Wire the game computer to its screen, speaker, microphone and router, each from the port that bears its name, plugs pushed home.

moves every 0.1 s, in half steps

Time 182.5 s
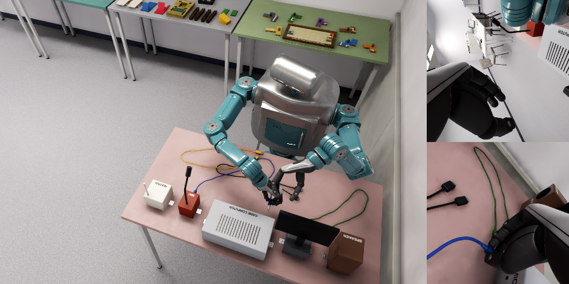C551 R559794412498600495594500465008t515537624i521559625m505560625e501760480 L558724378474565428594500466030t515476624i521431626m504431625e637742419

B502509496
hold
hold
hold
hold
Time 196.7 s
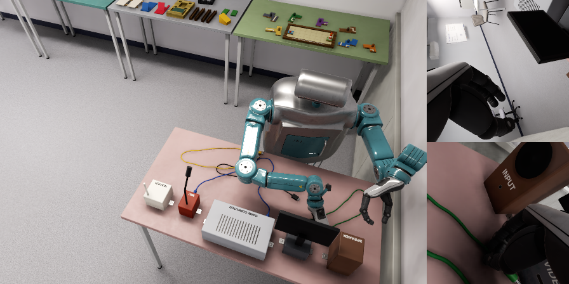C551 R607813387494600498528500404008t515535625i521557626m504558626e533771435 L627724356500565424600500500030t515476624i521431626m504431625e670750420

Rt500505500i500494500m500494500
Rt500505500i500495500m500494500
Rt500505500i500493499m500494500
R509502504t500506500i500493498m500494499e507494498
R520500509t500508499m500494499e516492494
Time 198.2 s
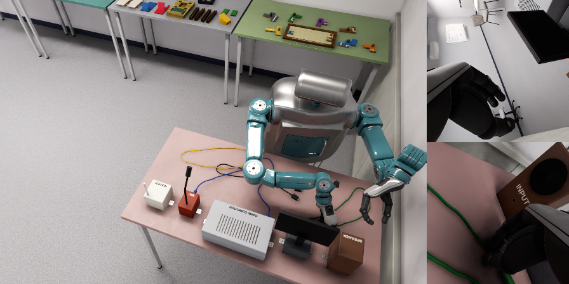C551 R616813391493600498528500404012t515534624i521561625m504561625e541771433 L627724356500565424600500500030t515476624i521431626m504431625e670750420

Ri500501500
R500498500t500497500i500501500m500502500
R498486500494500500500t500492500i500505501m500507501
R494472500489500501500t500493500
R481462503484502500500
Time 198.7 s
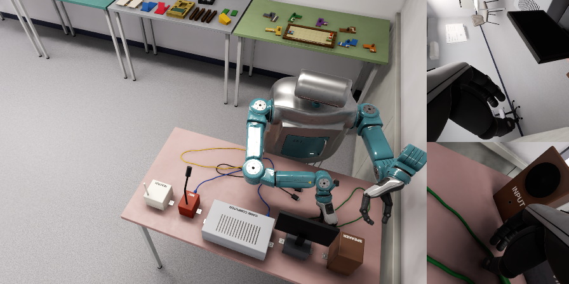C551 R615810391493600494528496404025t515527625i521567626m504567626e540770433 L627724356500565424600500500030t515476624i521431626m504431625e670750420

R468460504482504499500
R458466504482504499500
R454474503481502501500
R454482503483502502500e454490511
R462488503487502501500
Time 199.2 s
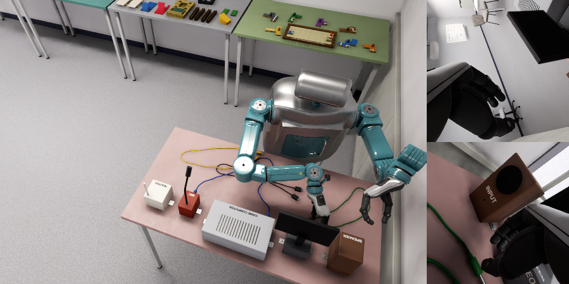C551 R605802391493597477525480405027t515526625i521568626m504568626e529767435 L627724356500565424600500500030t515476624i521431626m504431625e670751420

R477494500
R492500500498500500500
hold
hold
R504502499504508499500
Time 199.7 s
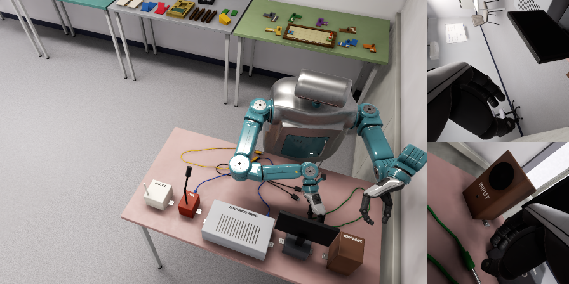C551 R602801391493596474525477406027t515526625i521568626m504568626e526767436 L627724356500565424600500500030t515476624i521431626m504431625e670750420

R506506500509516498500
R510512501511522497500
R511516499513526497500
R509518498516528496500
R507518498516528496500
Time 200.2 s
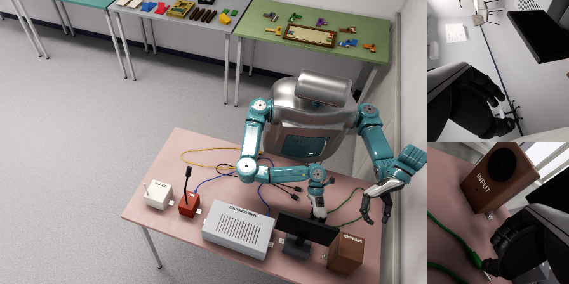C551 R604804391492599487505487401027t515526625i521568626m504568626e535769434 L627724356500565424600500500030t515476624i521431626m504431625e670750420

R504518499516526496500
R502518499514526495500
R500516498511524497500e521504497
R500516498509518498500t500503500i500498500m500499500
R500518498506510500500t500502500m500498500
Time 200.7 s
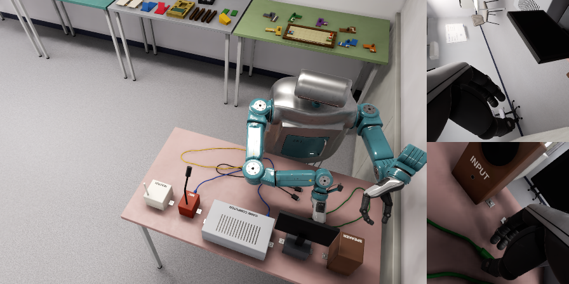C551 R605809391494600500483499402027t515526625i521568626m504568626e541771433 L627724356500565424600500500030t515476624i521431626m504431625e670750420

R500522500t500504500i500496500m500496500
R500520500t500504499i500497499m500498499
R500518500t501508498i500495498m500497498
Rt500501500i500498500m500498500
R500504500t500504499i500496500m500497500
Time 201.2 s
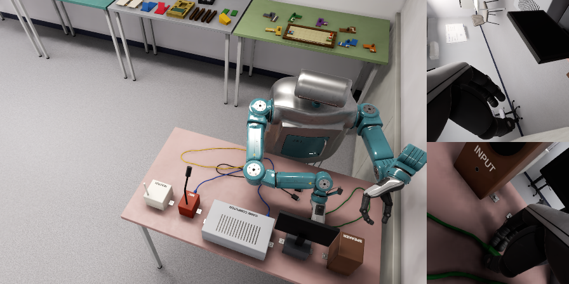C551 R605813391494600501481500402015t516533623i521562624m504564625e542773434 L627723356500565424600500500030t515476624i521431626m504431625e670750420

Rt500508498i500494499m500496499
Rt501512496i500492497m500495498
Rt501510497i500493498
Ri500493498
R500502502
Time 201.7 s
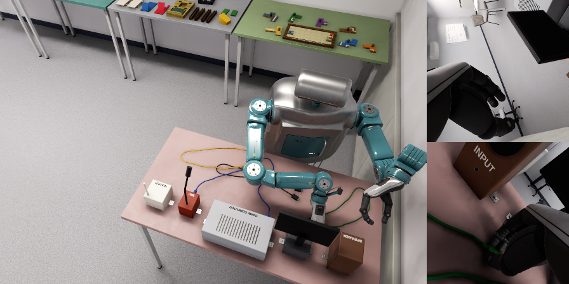C551 R605813391494600501481500402009t515536623i521559624m504561624e542773434 L627724356500565424600500500030t515476624i521431626m504431625e670751420

R501492502
R501480504m500497499
R502462507t501509497e498466491
R502454507e497450489
R501462504e498456491
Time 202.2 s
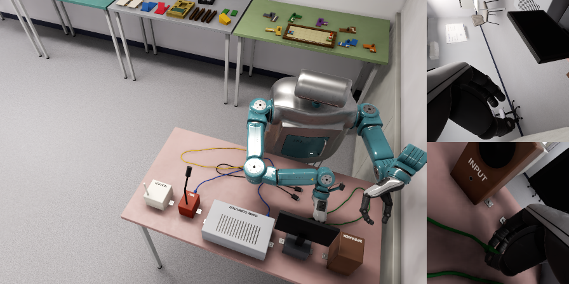C551 R605806392494600501481500402009t515536623i521559625m504561624e542767432 L627723356500565424600500500030t515476624i521431626m504431625e670750420

R502476500500498500500e497470495
R504480501500490500500e493470496
R508476500500480500500e488472497
R514472502500472500500e488478499
R522472502500466500500e490482499
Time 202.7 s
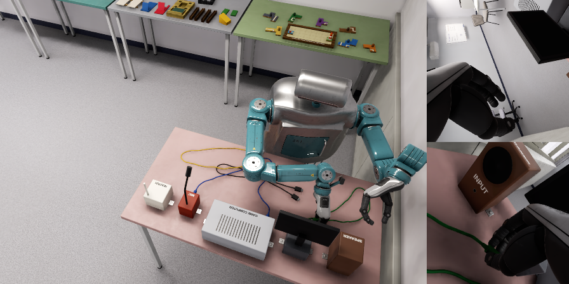C551 R608799393494600500497500400009t515536623i521559625m504561624e540760432 L627724356500565424600500500030t515476624i521431626m504431625e670751420

R529474501500464498500
R531478500500462498500
R533482498500462500500
R536486497500464500500
R538490497500464500500
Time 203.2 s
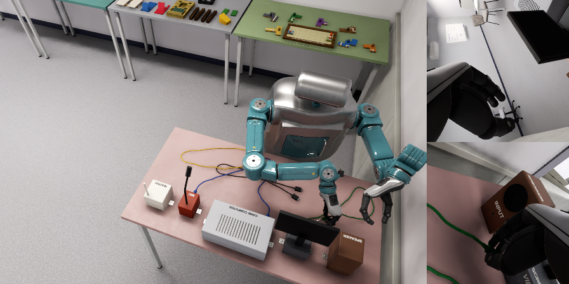C551 R617794393494600498531500405009t515536623i521559625m504561624e540757431 L627724356500565424600500500030t515476624i521431626m504431625e670751420

R538492497500464500500
R536494497500464498500
R536494495500462498500
R537498493500462500500
R537498493498464500500i499492497e517496498
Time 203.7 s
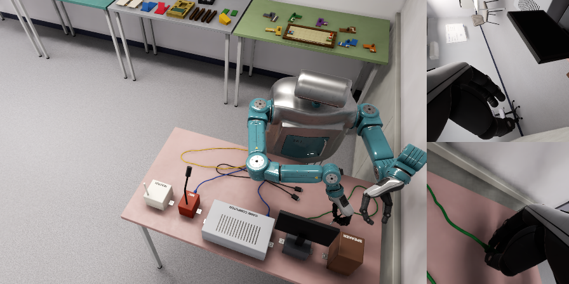C551 R627793391495600496561500421009t515536623i521559625m504560624e544757431 L627724356500565424600500500030t515476624i521431626m504431625e670750420

R535500490499464498500e519496499
R534502486500464498500
R534504482500464500500
R530506479500464500500
R522506479500462500500
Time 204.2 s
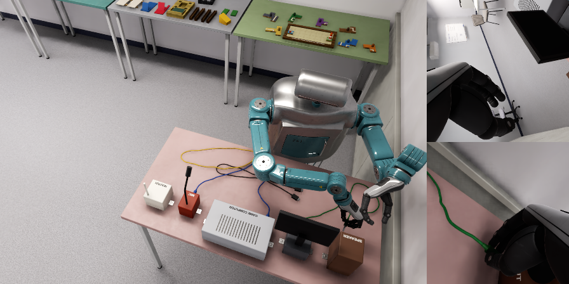C551 R635794387497600495584500445009t515536623i521559624m504560624e550757431 L627724356500565424600500500030t515476624i521431626m504431625e670750420

R514504479498464500500
R506504483498470500500
R501502488500476500500e511494499
R500500494500486500500e504490499
hold
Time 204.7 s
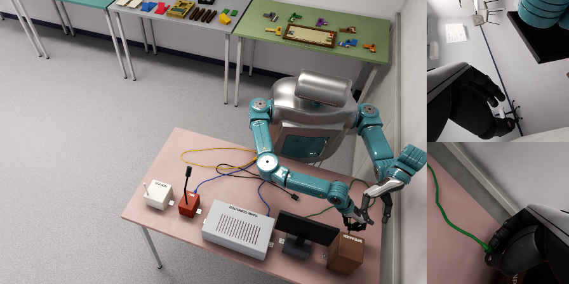C551 R636794383498600494593500464009t515536623i521559624m504560624e554757430 L627724356500565424600500500030t515476624i521431626m504431625e670750420

R500500500
hold
hold
hold
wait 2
R497516495
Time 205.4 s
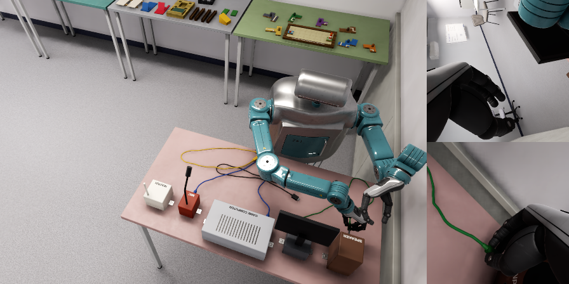C551 R637794383498600494593500464009t515536623i521559624m504560624e555757431 L627724356500565424600500500030t515476624i521431626m504431625e670750420

R492532490500502500500
R487544484500504500500
R486544482500504500500
R488534482
R492520483500502500500
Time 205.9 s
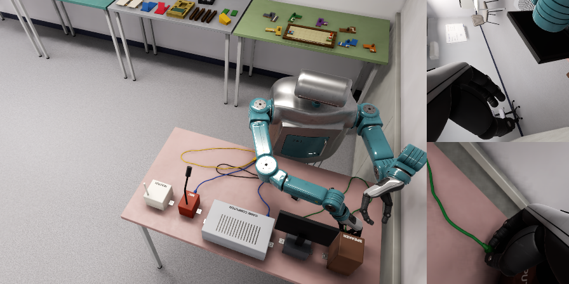C551 R634804380498600494592500462009t515536623i521559624m504560624e554763431 L627724356500565424600500500030t515476624i521431626m504431625e670750420

R493508486e502496499
R497502489e500488498
R497498489e500486498
R496498491e502488499
R495500488e504490499
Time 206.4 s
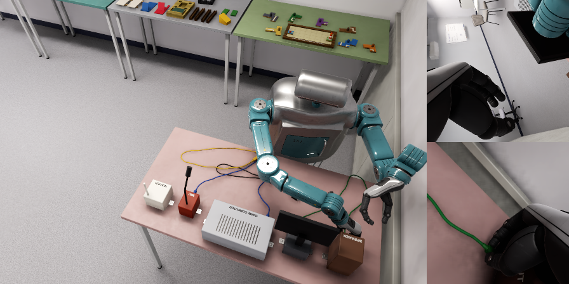C551 R632805376498600494592500461009t515536623i521559624m504560624e555760431 L627724356500565424600500500030t515476624i521431626m504431625e670750420

R493500486e504490499
R494500484e506490500
R494500484e506492500
R493500488e504494499
hold
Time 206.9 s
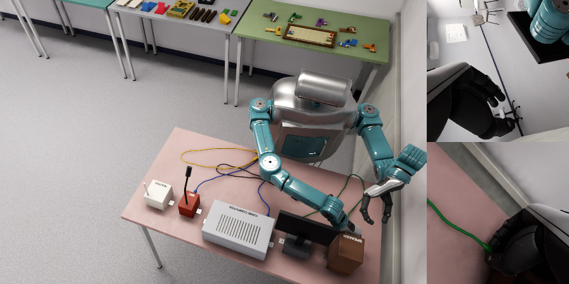C551 R631805373498600495592500461008t516536623i521559624m504560624e556758431 L627724356500565424600500500030t515476624i521431626m504431625e670751420

R497500495
hold
Rt501507498i500494499m500498500
R498500500t500502500i500498500m500499500
R500500500t500501500i500499500
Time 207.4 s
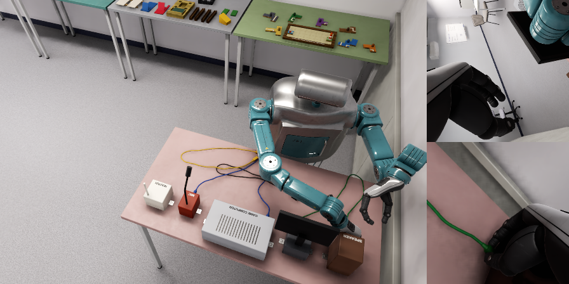C551 R631805373498600494592500461009t516536623i521559625m504560625e556758431 L627724356500565424600500500030t515476624i521431626m504431625e670750420

R501502502493498502500t500501500
R503504505484494506500i500499499
R502506507482490508500
R502506507483490508500t500502499
R503506505489494503500
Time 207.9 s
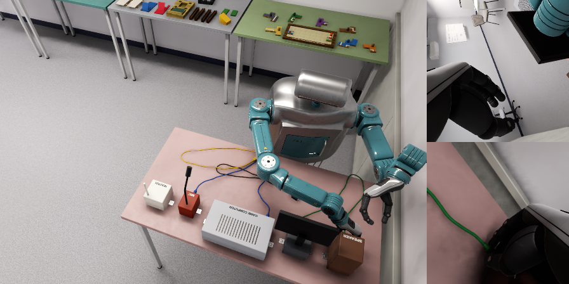C551 R631805373494598482594500467010t515535624i521560625m504560624e554757430 L626724356500565424600500500030t515476624i521431626m504431625e670750420

R501504502496498501500t501503499
Ri500498500
Rt500497501i500502501m500502501
Rt501510497i499494498m500497499
Rt503524490i499484493m500492497
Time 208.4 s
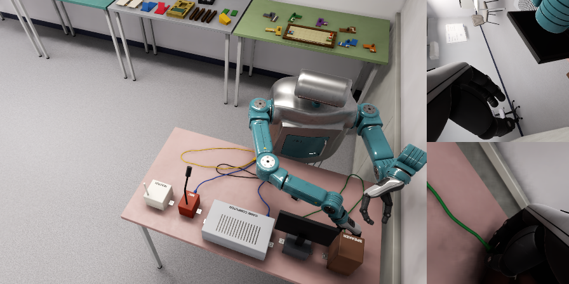C551 R631805374493598480595500467009t515535623i521560625m504559624e553758430 L627724356500565424600500500030t515476624i521431626m504431625e670751420

Rt505535482i499477489m500488494
R502500500501500502500t505533483
R501500494507496514500
R499498489511492523500
R490496489502490507500t504532484m501490496
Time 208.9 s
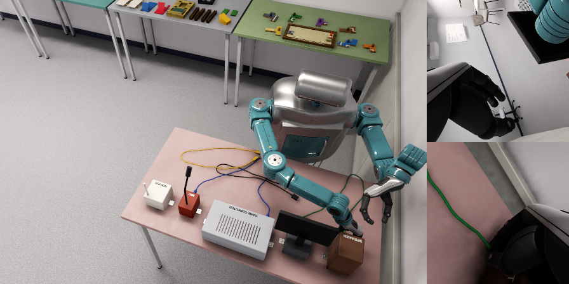C551 R632805373484598484595511472007t516537623i519559624m504558624e560756431 L627723356500565424600500500030t515476624i521431626m504431625e670750420

R482496489490492481500
R478498488486496466500
R480500491485500463500
R480500491485502463500
R480500491485502463500e432542516
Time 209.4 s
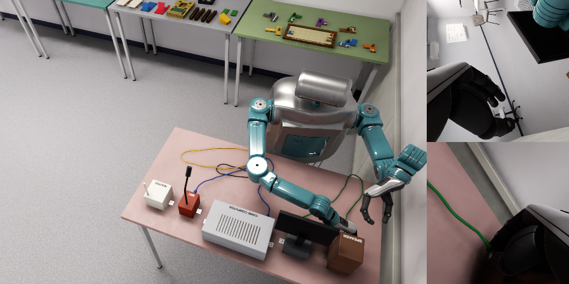C551 R630805372514595473595479476006t516538623i519560624m504559625e544764432 L627723356500565424600500500030t515476624i521431626m504431625e670750420

R480502489485502463500e442544518
R483504487486502467500t502530484i501476489m501488494
R487502486496502493500
R492498483507502520500
R496496483512502534500
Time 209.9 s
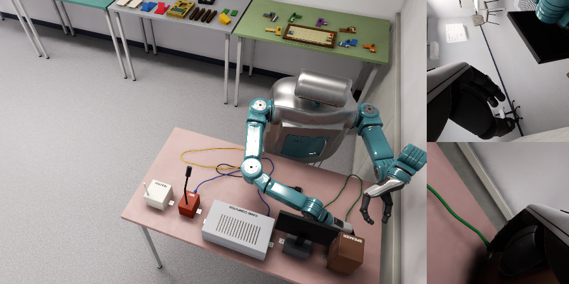C551 R629805371521593471593472477006t516538623i518560624m505559624e539769433 L627723356500565424600500500030t515476624i521431626m504431625e670750420

R496496484513502536500
R496496484513498538500
R496498484511496536500
R493498486507498522500t500530484
hold
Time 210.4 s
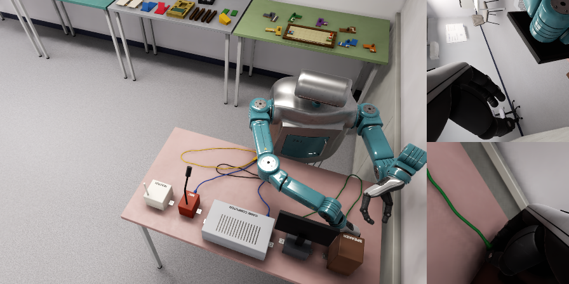C551 R630805371497598480598499478006t517538623i518560624m505558624e554759431 L627723356500565424600500500030t515476624i521431626m504431625e670750420

hold
hold
R492500492t499528486i502478490m500490495
R495500497t498519492i502484494m500493497
Rt499507498i501495499m500498499
R495500495500502502500t501500500i500501500m501500500
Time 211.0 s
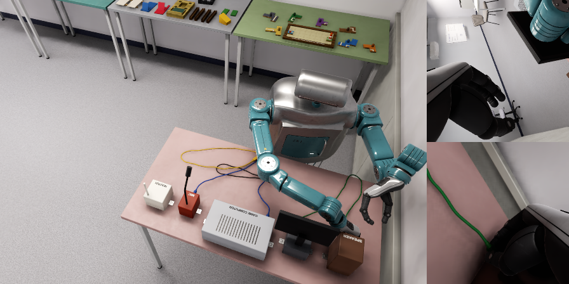C551 R630805371496598480598499478008t516537623i519560625m505559624e554759431 L627724356500565424600500500030t515476624i521431626m504431625e670750420

R497496497t501499500i499501500m500501500
R498492501t500501500i499499500m500499500
R499486510498510501500t499500499i500499499m500500499
R501480521496520501500t500497499i499502499m500503499
R495474534494528500500t499490501i501508500m500507500e461464498
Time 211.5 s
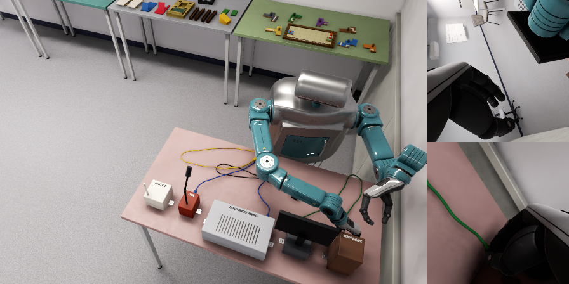C551 R630802373493597479596500471011t517536623i518562624m505561624e552757430 L627724356500565424600500500030t515476624i521431626m504431625e670750420

R487472544494534500500
R472474555494538500500t499493501i501504500m499505501
R459478562494538500500t499496501i501500501
R449484561494536500500i502499500
R443488560494536500500
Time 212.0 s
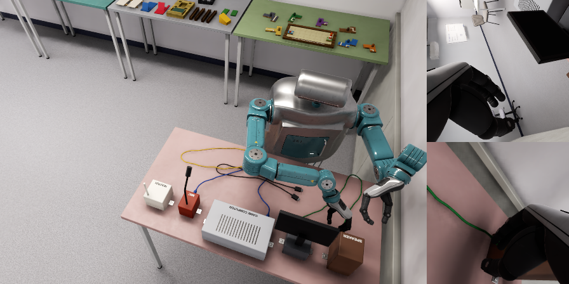C551 R621796387485596475581497442028t515525624i520569625m504568625e538747432 L627724356500565424600500500030t515476624i521431626m504431625e670751420

R441494555494538500500
R437498552493538502500e462486511
R432504547495538503500e464488511
R428506541495538503500e470494511
R426512533495538503500e468500511
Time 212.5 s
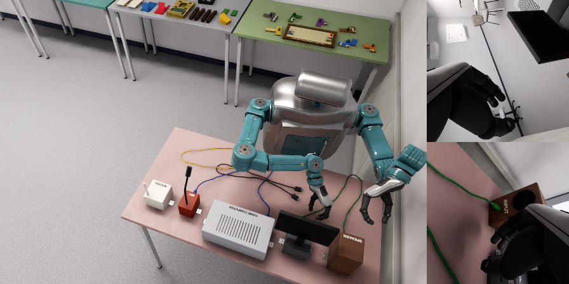C551 R603796400476594475557493418028t515525625i521568625m504568625e527745435 L627724356500565424600500500030t515476624i521431626m504431625e670750420

R427514521495538503500e473504510
R434516506493536502500e480508507
R448516495493536502500e491510502
R462514488496532501500e502510499
R477510486496524501500
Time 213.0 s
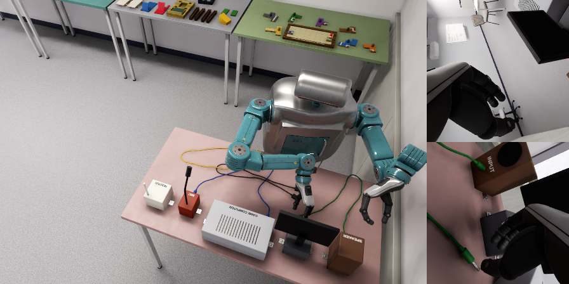C551 R587799401468592479528488405028t515525625i521568625m504568625e523747436 L627724356500565424600500500030t515476624i521431626m504431625e670751420

R490506491498512501500
R497502497500504502500
hold
hold
R504506499506498493500
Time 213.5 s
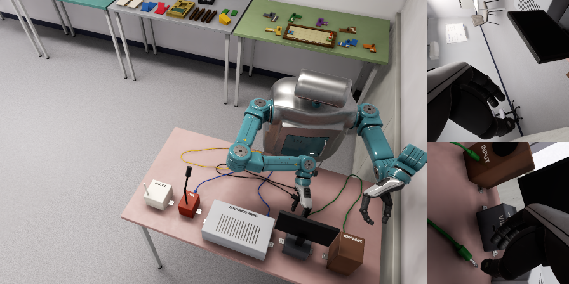C551 R585800400466592480523487403028t515525625i521568625m504568625e523747436 L627724356500565424600500500030t515476624i521431626m504431625e670750420

R506512500510496486500
R504518499513496481500
R504522499516494479500
R502526499516494477500
R500526498516494477500
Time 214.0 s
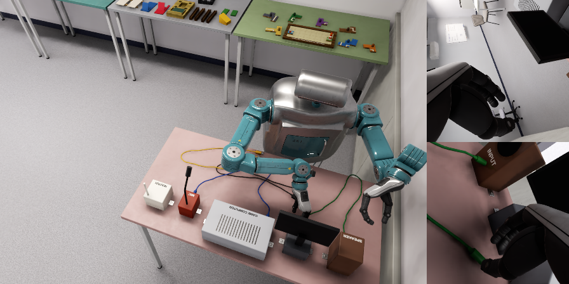C551 R587805400482598490526495403028t515525625i521568625m504568625e517752439 L627724356500565424600500500030t515476624i521431626m504431625e670751420

R500524498514494479500
R500520498510494484500t500503500i500499501m500498501
R500520500506498491500t500504499i500499500m500499500
R500522500503500497500t500509498i500496499m500498499
R500522500t500503500i500495500m500496500
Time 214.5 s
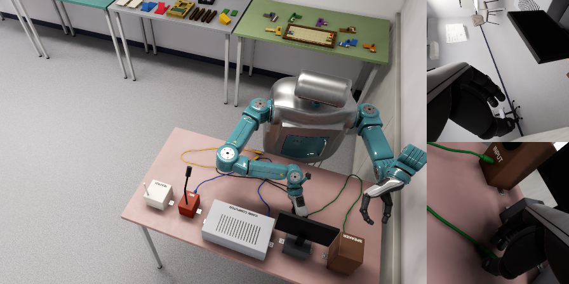C551 R588811400494600498528500404022t515529624i521567625m504567625e512757441 L627724356500565424600500500030t515476624i521431626m504431625e670751420

R498518500t500504500i500497500m500498500e500504502
R498512500t500498501i500500501e500498500
Rt500501500i500498500m500499500
Rt501507498i500495499m500497499
Rt501511497i500492498m500495499
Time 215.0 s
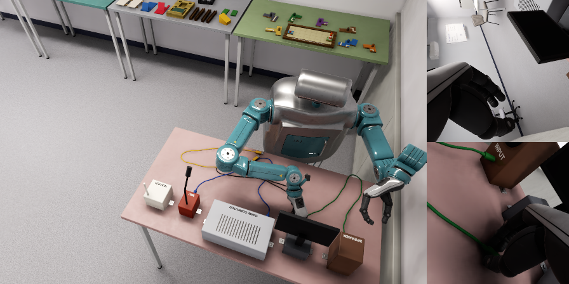C551 R588813400494600498528499404015t515533624i521562625m504563625e512758442 L627724356500565424600500500030t515476624i521431626m504431625e670751420

Rt501516495i500489497m500494498
Rt501514495i500489496m500495498
Rm500495498
R500502502t501513495i499489496
R500482502
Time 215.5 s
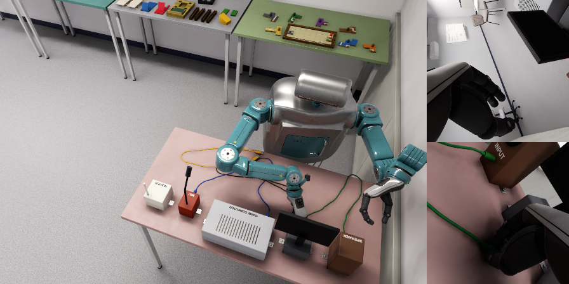C551 R588813400494600498528500404008t516537623i521560624m504561624e512758442 L627724356500565424600500500030t515476624i521431626m504431625e670751420

R500456502500498500500
R496422501500484500500m501495498
R491410502500472500500
R484432500500466500500
R478466497500468500500
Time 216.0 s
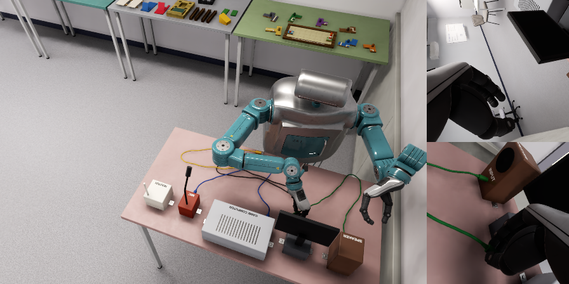C551 R586796400495600497544500410008t516537623i521560624m504560624e507749445 L627723356500565424600500500030t515476624i521431626m504431625e670750420

R484488496500480500500
R494498499
hold
hold
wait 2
R500502500
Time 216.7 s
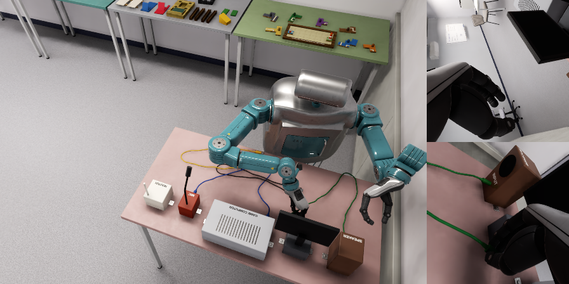C551 R584795399495600497552500414008t516537623i521560624m505560624e504749447 L627724356500565424600500500030t515476624i521431626m504431625e670750420

R500502502
hold
hold
hold
B499497500
B496489500
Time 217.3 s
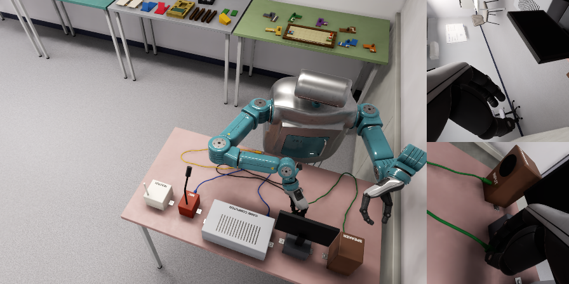C551 R584795400495600497552500414008t516537623i521560624m505560624e504749447 L626724356500565424600500500030t515476624i521431626m504431625e669750420

B492477500
B488464500
B485454500
B483447500
B481443499
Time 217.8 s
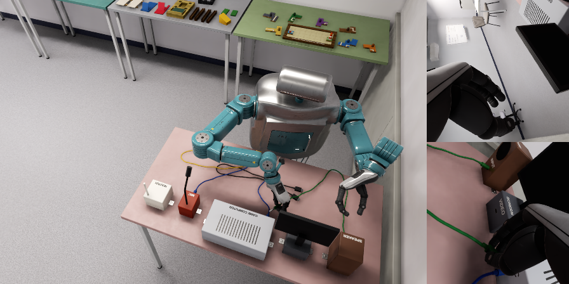C551 R564795408495600497552500414008t516537623i521560624m505560624e484749455 L606724365500565424600500500030t515476624i521431626m504431625e650751428

B480442499
B481443500
B483446500
B484452500
B487461500
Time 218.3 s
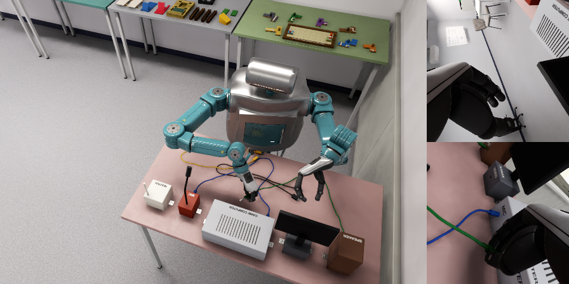C551 R533795421495600497552500414008t516537623i521560624m505560624e454749469 L576724378500565424600500500030t515476624i521431626m504431625e620751441

B490472500
B495483500
hold
hold
hold
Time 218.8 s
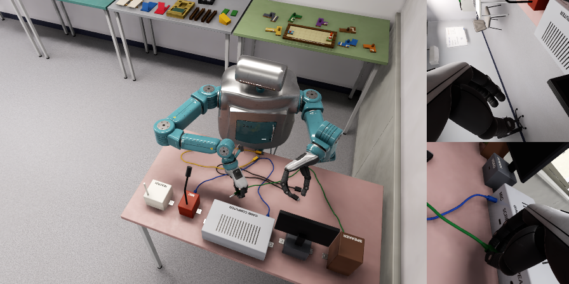C551 R526795425495600497552500414008t516537623i521560624m505560624e446749472 L568724381500565424600500500030t515476624i521431626m504431625e612751445

hold
R498500500
hold
hold
Rt502514495m500495499
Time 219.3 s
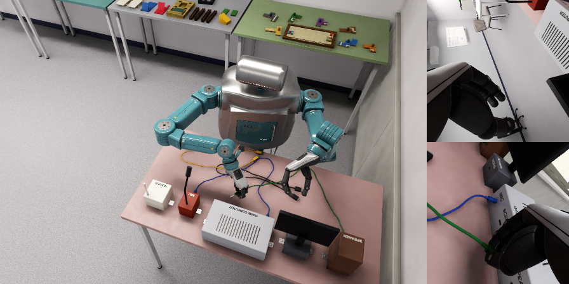C551 R526795425495600497552500414008t516537623i521560624m505560624e446749472 L568724381500565424600500500030t515476624i521431626m504431625e612750445

hold
hold
hold
R496500501500490500500
R491498504500482500500
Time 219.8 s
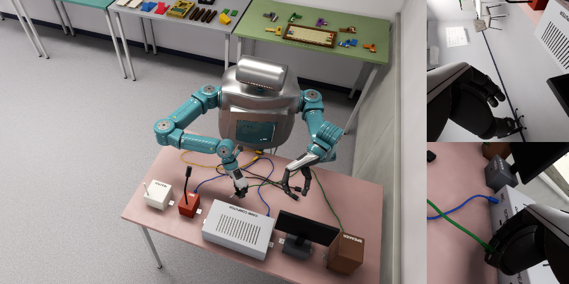C551 R525795425495600496555500417008t516537623i521560624m504560625e446749472 L568724381500565424600500500030t515476624i521431626m504431625e612750445

R486498507500474500500
R483498508500468500500
R479498509500466500500
R474498512500466500500
R474498514500466498500
